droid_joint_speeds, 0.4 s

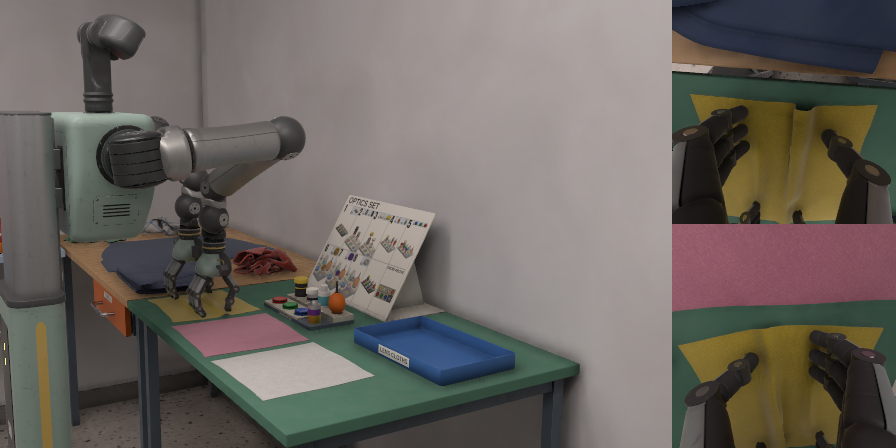R joints 98 -1 -117 115 -61 -3 24, 332 38 19, -2 1 -100, -100 1 2, 58, tips 0 -39 145, 23 37 147, 0 37 146, -23 36 147. L joints 97 48 -122 136 -68 -15 -6, 334 217 25, -1 0 -100, 100 -1 -1, 85, tips 0 53 146, 23 -48 147, 0 -50 147, -23 -48 147. Torso joints 715. Base. Camera -375 -1784 566, 50 85 -17, 86 -51 0

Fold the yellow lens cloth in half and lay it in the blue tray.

[0.00, 0.00, 0.00, 0.00, 0.00, 0.00, 0.00, 0.53, 0.000, 0.000, 0.000, 0.000, 0.000, 0.000, 0.000, 0.000, 0.000, 0.000, 0.000, 0.000, 0.00, 0.00, 0.00, 0.04, -0.01, -0.02, 0.03, 0.37, 0.000, -0.004, 0.000, 0.000, 0.006, 0.003, 0.000, 0.010, 0.000, 0.000, 0.009, 0.000, 0.000, 0.000, 0.000, 0.000]
